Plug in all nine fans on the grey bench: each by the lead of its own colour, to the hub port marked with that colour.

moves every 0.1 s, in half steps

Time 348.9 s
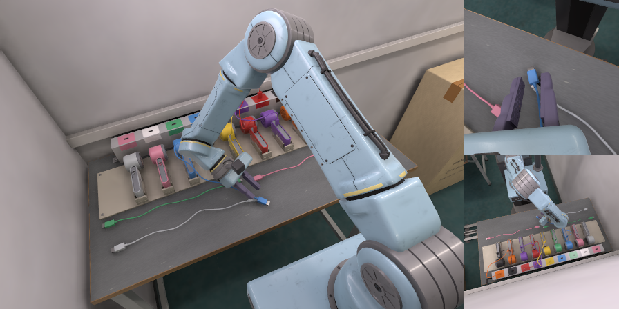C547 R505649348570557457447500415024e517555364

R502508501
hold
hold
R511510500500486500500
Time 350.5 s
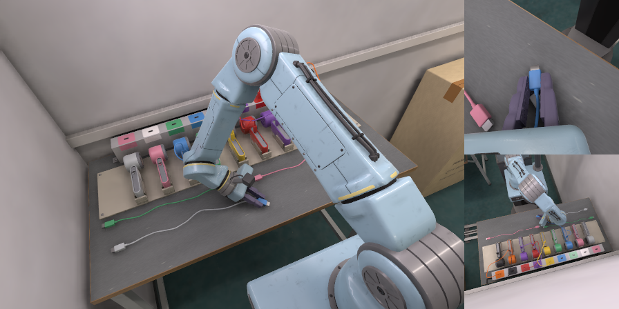C547 R510659348578557474468500405015e511560364

R498504499499500502492
hold
hold
R498492499
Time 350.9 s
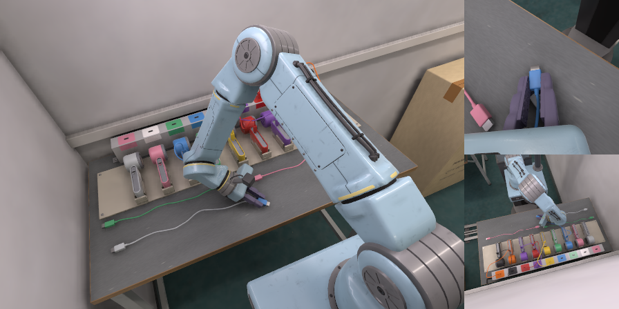C547 R510659348578557474469500405015e511560364

R498478499501500503500
R492456503503502503500e519464491
R481440509501506507500
R465434519504510515500
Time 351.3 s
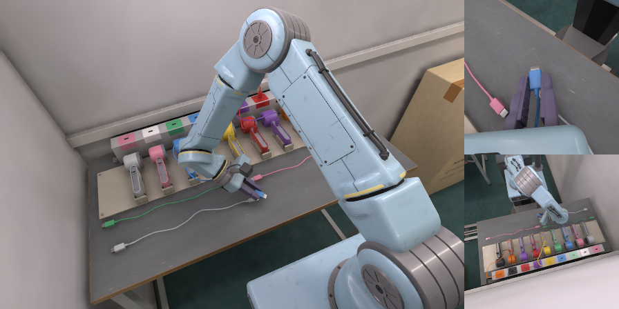C547 R507649349574561473466500406015e515553361

R446434528508514521500
R434440534511518525500
R426446537514520528500
R423446540515522531500
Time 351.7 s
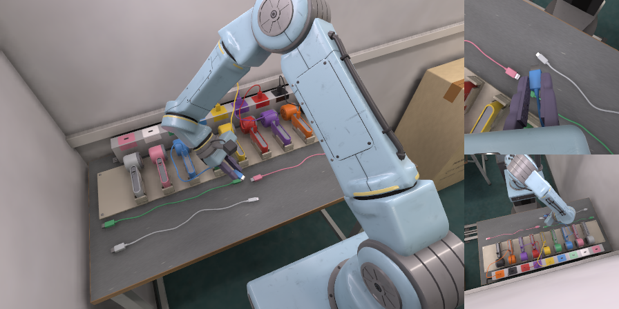C547 R492635357557577471453501412015e520542357

R423446540516522529500
R424446543517520530500
R425448545519522530500e515482491
R428454553522524529500e515488496
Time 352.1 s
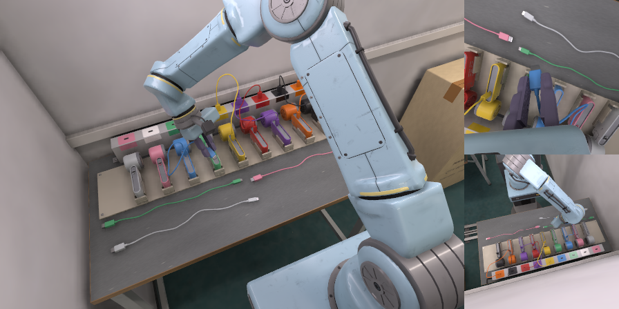C547 R475624367533591475439500421015e523537354

R437464562524524530500
R448476573526524529500
R461490583527524527500
R472502593529526528500
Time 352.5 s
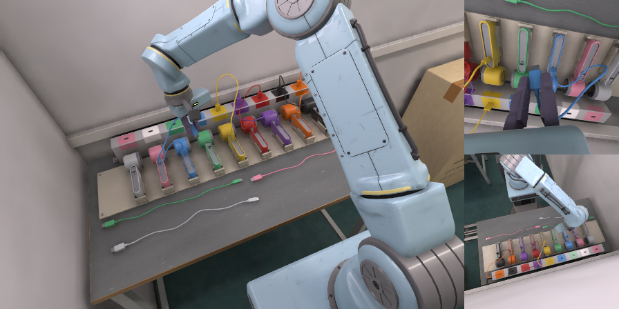C547 R464619384509599490426500433015e526536354

R482510595530524526500
R486512595531522523500e514514517
R487516593530522520500e510516517
R489516594530524520500
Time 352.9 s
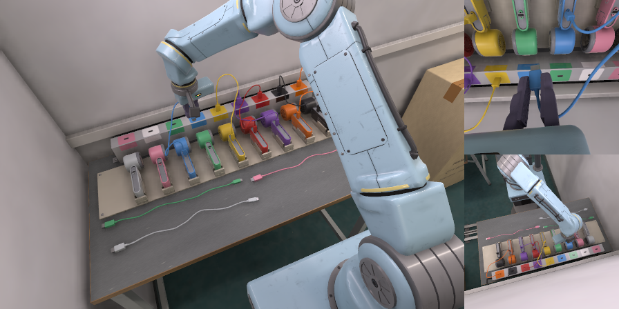C547 R461621404492599513415500447015e528538357

R489516589529522517500
R489520585530520516500
R490528577529518513500
R494540557522514510500
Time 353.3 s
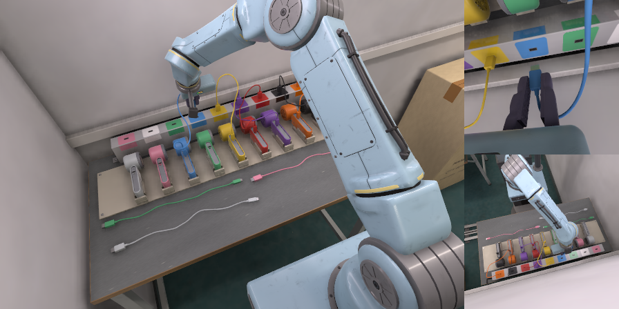C547 R459626422484592535408500460015e525542359

R496550533513508506500
R500542515505504502500
R500528504
hold
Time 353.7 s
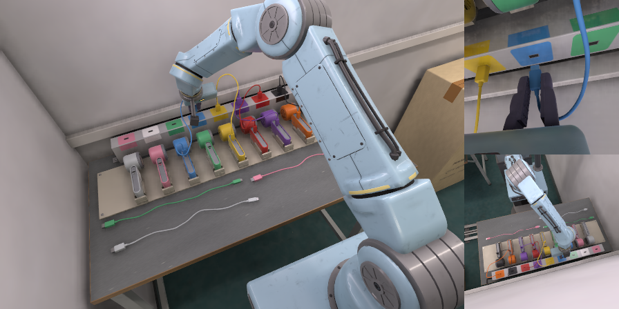C547 R458633425484590539407499463015e522546361

R501504498
hold
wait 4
R500502500
hold
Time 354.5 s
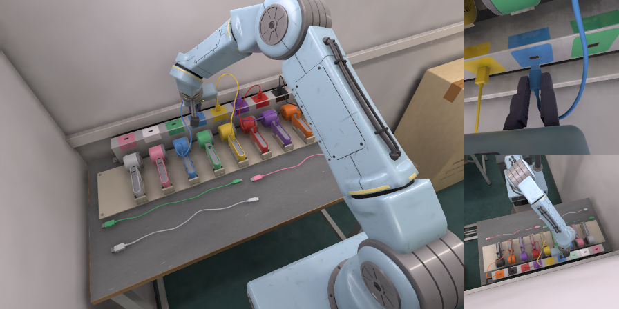C547 R458634425484591539407500463015e522547361

hold
hold
R499508502499502497500
R498514504496502494500
R498514504
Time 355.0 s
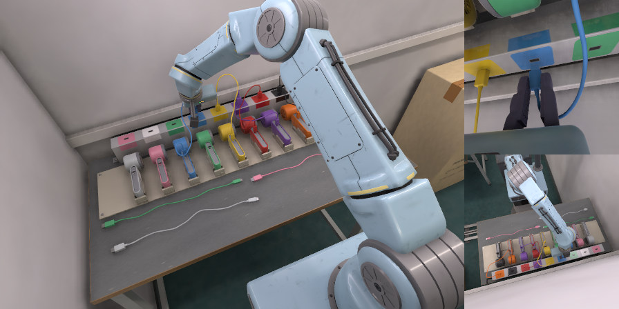C547 R458635425486591538407501464015e521548362

R501510503
R500508500
R500512500
R500516500
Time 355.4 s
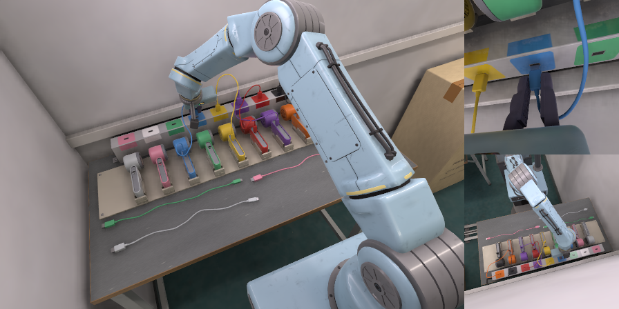C547 R458637426487592538407501464015e520550362

R500526500
R500530500496500498500
R499532502495500498500
R501526503500500500500e502514510
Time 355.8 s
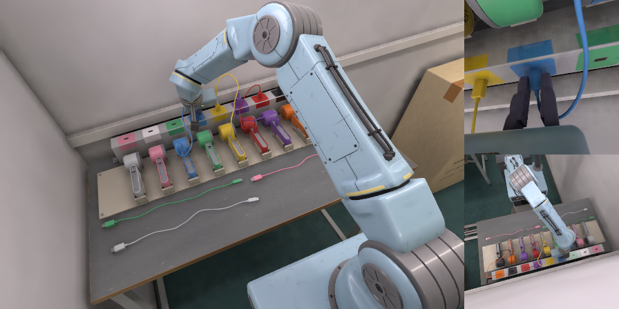C547 R458639426487592538407502464015e519551363

R502524501505500502500
R500512500
R500500500494500499500
R499496502
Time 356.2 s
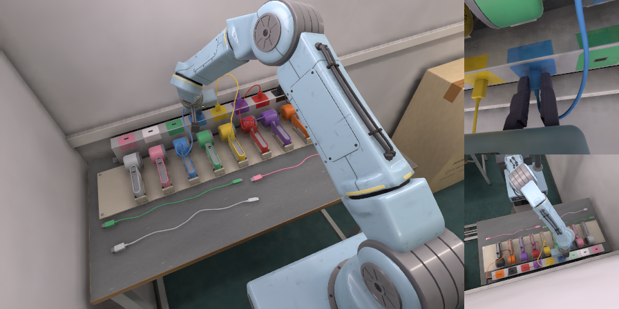C547 R458639425486591539407501464015e520550363

hold
hold
R500496500500500500510
hold
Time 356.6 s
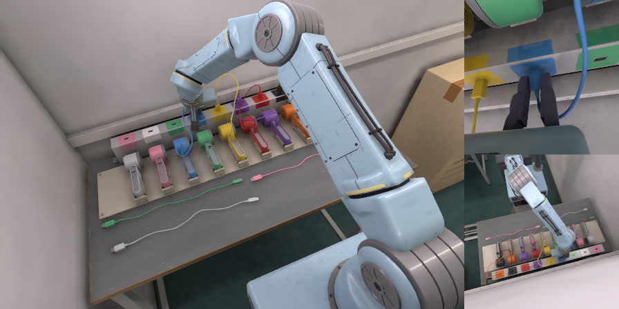C547 R458639426486592538407501464017e520551363

hold
hold
hold
R500488496498500499500
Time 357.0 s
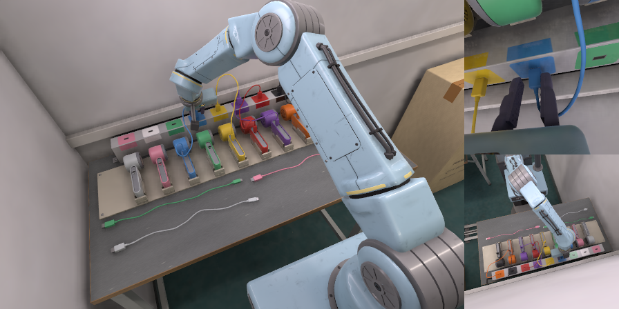C547 R458638425486592538407501464025e520550363

R499474493496500498500
R500452489493500497500
R503436488489500495500
R504420486485500493500
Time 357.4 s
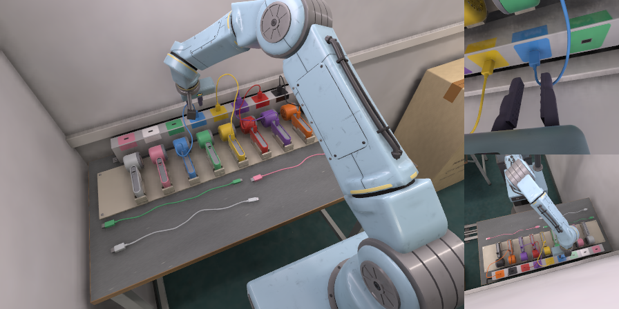C547 R459626423489594532407501464025e522546361

R505414485484498493500
R506410481481496494500
R510410474478492490500
R514432463473480488500
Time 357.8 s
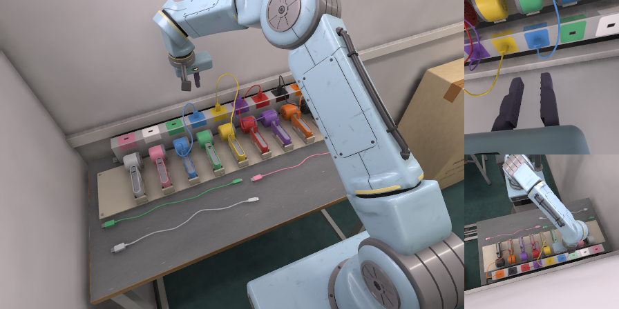C547 R460607418494598517409502459025e524541358

R521466452472468485500
R527496453472462483500
R526512450475458482500e504508506
R526522450478456481500e499508506
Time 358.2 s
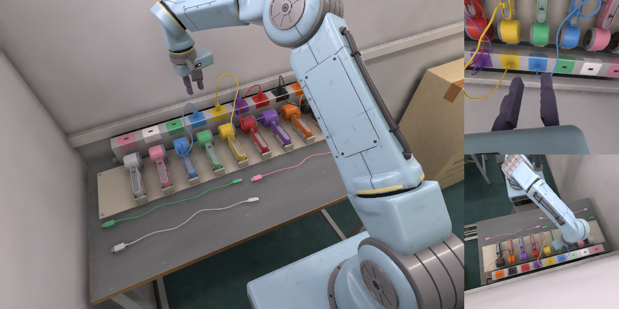C547 R466606407505600496425501434025e525540358

R528526451478458479500e493504501
R526526450481458478500e487502499
R526528452484458477497e485502495
R526528452485458476497e482500492
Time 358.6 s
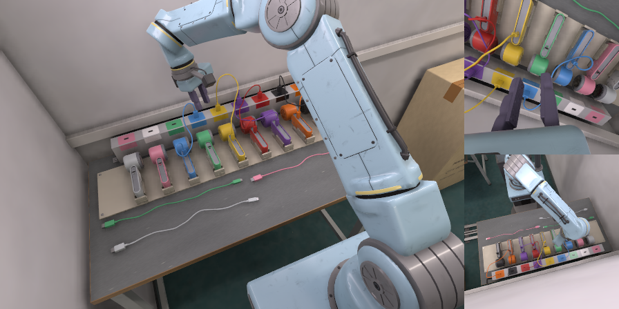C547 R471611398522597487447501415025e523541357

R526528450488458473500e479498488
R527530453490458474500
R526532452491458472500
R526532452493458471500
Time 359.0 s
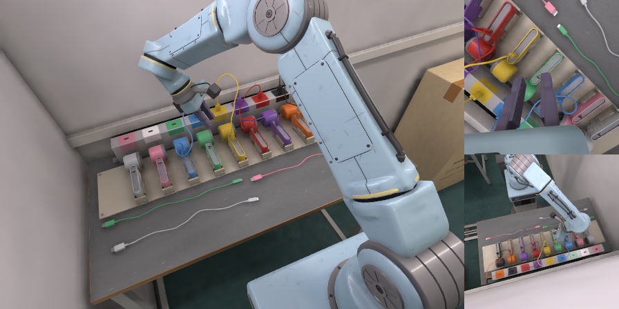C547 R478619386548587491481501402022e518540354

R526534452497458472500
R527534453499458473500
R527536453500458471500
R527540455501458472500
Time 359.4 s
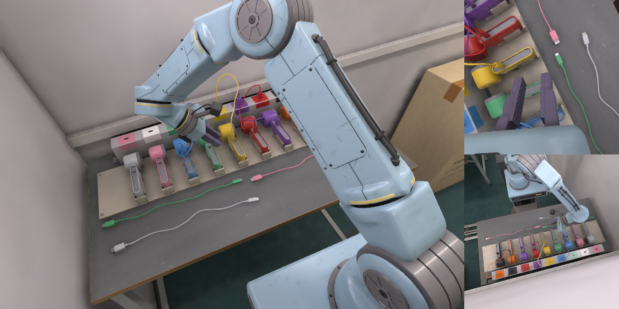C547 R483627375565575509513500401022e512539349

R526544457505460474500
R526554457507460475500e460518487
R522564460509464475500e455532493
R518572469508472482500
